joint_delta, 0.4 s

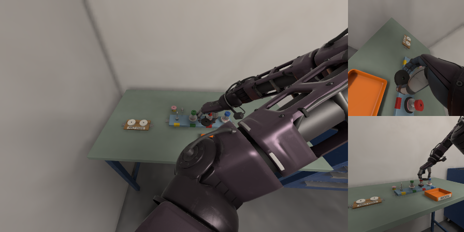R joints 42 147 -97 124 -3 28 78, 130 -455 967, 1 -1 -100, 99 17 1, 38, tips 12 13 105, 20 64 105, 5 64 106, -8 35 50, -18 34 45. Torso joints 648. Base. Head -61 46. Camera 87 -74 1370, 34 -61 -72, -88 -48 0

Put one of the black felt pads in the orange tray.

R474498382473624562257485t499506499i500497500m501497499r500501499l500500500 T499 B500500500
